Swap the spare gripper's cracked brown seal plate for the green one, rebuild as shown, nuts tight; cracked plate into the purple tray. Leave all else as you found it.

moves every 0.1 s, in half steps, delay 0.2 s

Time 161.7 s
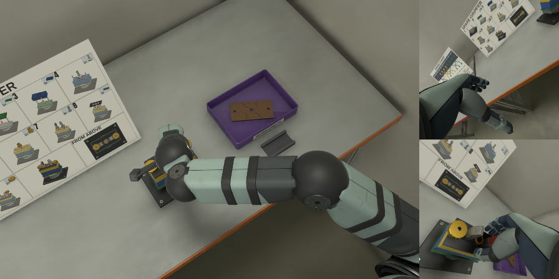C564 R464724350500600501481499598040t512513604i518565605m503565605r490569603e533659306 L426716240501600500576500435081t513510603i518411604m503411605r489410602e501638236

R585500513r499491499
R565498512r499493499
R519498517m500496500r499499500
R470500517i499496500m500499500
R436504502i500499500r500501500
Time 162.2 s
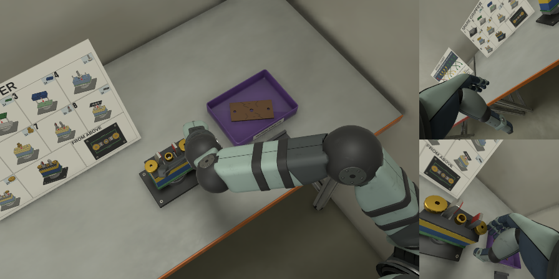C564 R477723355499600501481499598041t512513604i518566605m503565605r489565602e543651313 L427715240500600500576500435081t513510603i518411604m503411605r489410602e501638236

R432502482
R452500465
R493496471
R541496493
R573498511
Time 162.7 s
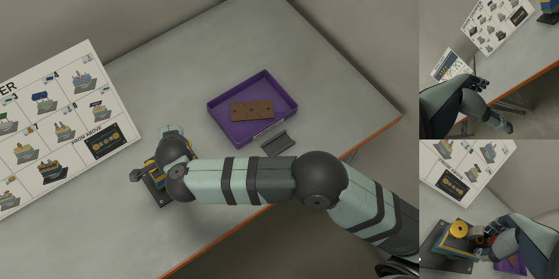C564 R464724350500600501481499598040t512513604i518565605m503565605r490569602e533659306 L426716240501600500576500435081t513510603i518411604m503411605r489410602e501638236

R585498513r499491500
R565498512r499492500
R519498517m500495499r500498500
R470500517i499495500m500499500r500501500
R436504502i500499500
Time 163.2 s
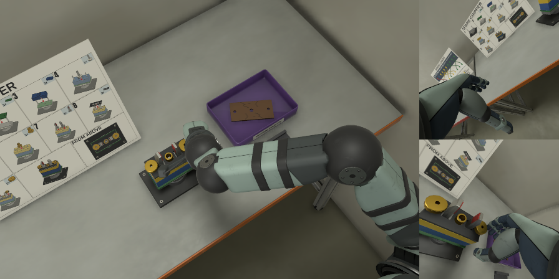C564 R477723355499600501481499598041t512513604i518566605m503565605r489564602e543651313 L427715240500600500576500435081t513510603i518411604m503411605r489410602e501638236

R432502482r500501500
R452498465i500501500
R494496473
R540496494
R571498511
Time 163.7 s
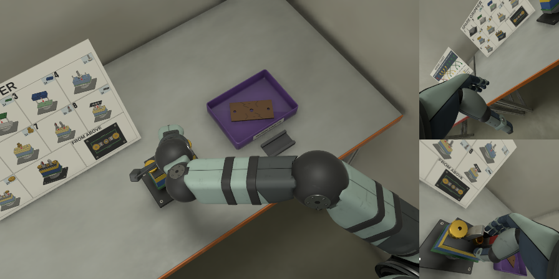C564 R464724350500600501481499598040t512513604i518565605m503565605r490569602e533659306 L426716240501600500576500435081t513510603i518411604m503411605r489410602e501638236

R585500513r499491499
R565498512r499492499
R521498517i498493499m500495499r499498500
R472500517i500496500m500499500r499501500
R436504502i500499500
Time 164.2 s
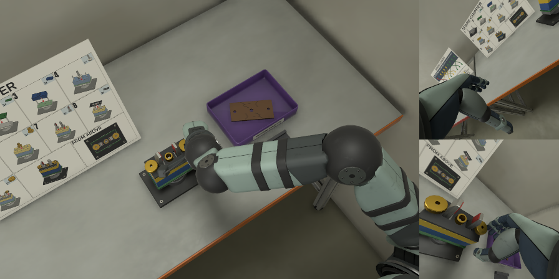C564 R477723355499600501481499598041t512513604i517566605m503565605r490564602e543651313 L427715240500600500576500435081t513510603i518411604m503411605r489410602e501638236

R430502483r500501500
R452500465
R494496473
R541496493
R573498511
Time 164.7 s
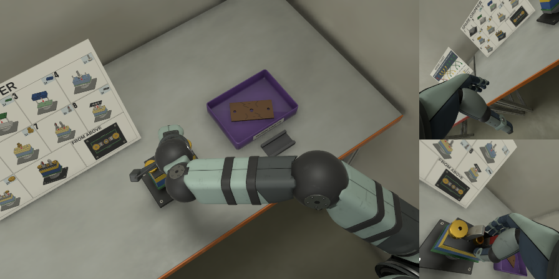C564 R464724350500600501481499598040t512513604i518565605m503565605r490569602e533659307 L426716240501600500576500435081t513510603i518411604m503411605r489410602e501638236

R585498513r499491500
R562498510r500493500
R519498517m499496499r500499500
R470498517i500495500
R436504502i500499500
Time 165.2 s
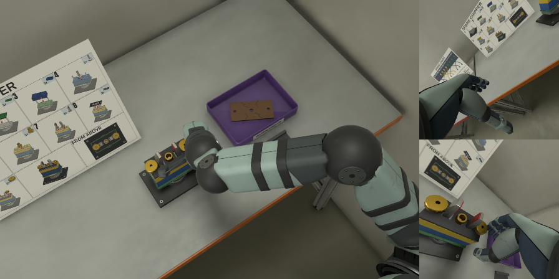C564 R477724355499600501481499598041t512513604i518566605m503566605r490565602e543652313 L427715240500600500576500435081t513510603i518411604m503411605r489410602e501638236

R432504482
R452500465m500501500
R494494473
R541496493
R573498511e549464539
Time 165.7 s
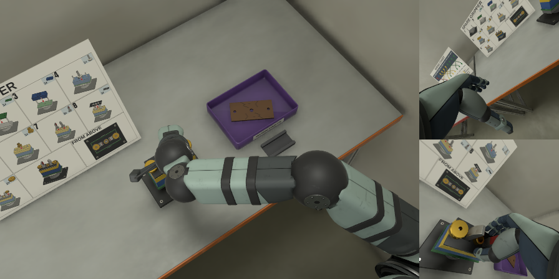C564 R464724350500600501481499598040t512513604i518565605m503566605r490569602e533659307 L426716240501600500576500435081t513510603i518411604m503411605r489410602e501638236

R585498513r499491500
R563498512m499492499r499493499
R521498517r499498500
R485498519i499495500m500499500r500501500
R471502511i500499500
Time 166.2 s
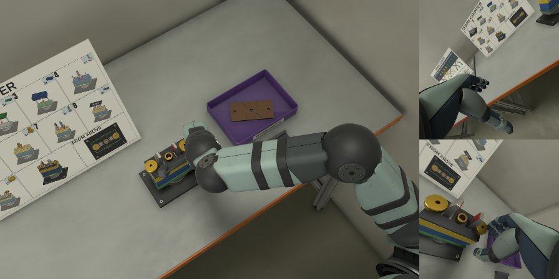C564 R477724355499600501481499598041t512513604i518566605m503565605r489565602e543652314 L427715240500600500576500435081t513510603i518411604m503411605r489410602e502638236

R480502503r500501500
hold
hold
hold
R502500500
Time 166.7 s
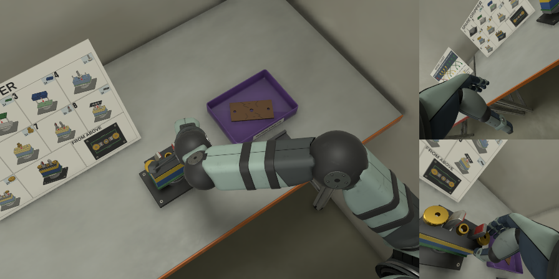C564 R473724356499600501481499598040t512513604i518565605m503565605r489566602e540655313 L427715240501600500576500435081t513510603i518411604m503411605r489410602e501638236

hold
hold
hold
hold
hold
R479498495
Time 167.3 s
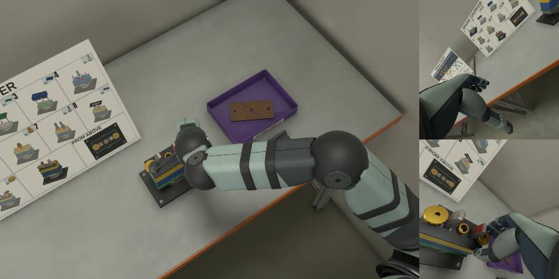C564 R473724356499600501481499598040t512513604i518565605m503565605r489566602e540655313 L427715240501600500576500435081t513510603i518411604m503411605r489410602e501638236

R455498487
R453500471
R470500466
R515498481
R557498503
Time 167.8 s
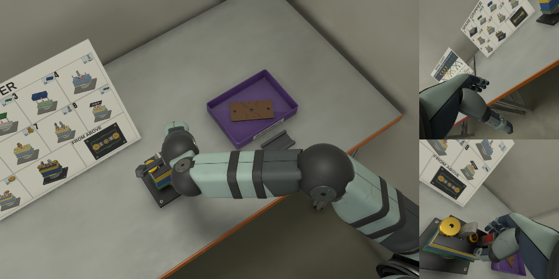C564 R464724352500600500481499598040t512513604i518565605m503565605r489568602e532660307 L426715240501600500576500435081t513510603i518411604m503411605r489410602e501638236

R581498513500502500500r499494500
R581498511r499490499
R545498513m500492499r500496500
R495498519i498492500m500498500r500499500
R451502512i500498500r500501500
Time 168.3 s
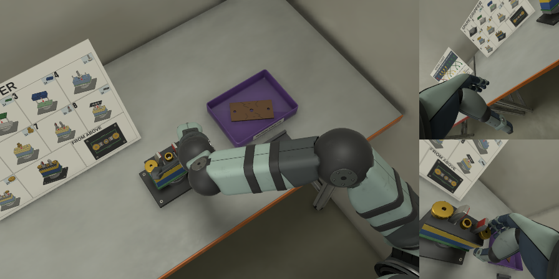C564 R477724353499600501481499598043t512513604i518569606m503567605r490565602e544652314 L427715241501600500576500435081t513510603i518411604m503411605r489410602e501638236

R428504493
R439502473i500501500r500501500
R470498464
R519496481
R559496503
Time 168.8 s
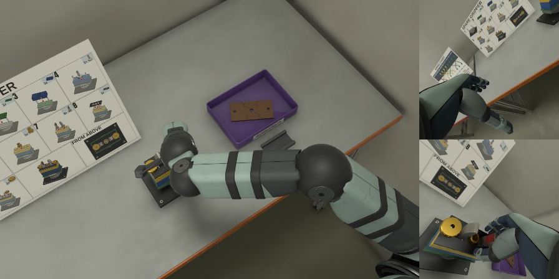C564 R464725352500600501481499598040t512513604i518565606m503565605r490567602e532660307 L426716240501600500576499435081t513510603i518411604m503411605r489410602e501638236

R581498515r499494500
R581498513r499490499
R545498513m499492499r499496500
R497498519i499493499m500498499r499500500
R451502512i500498500r500501500
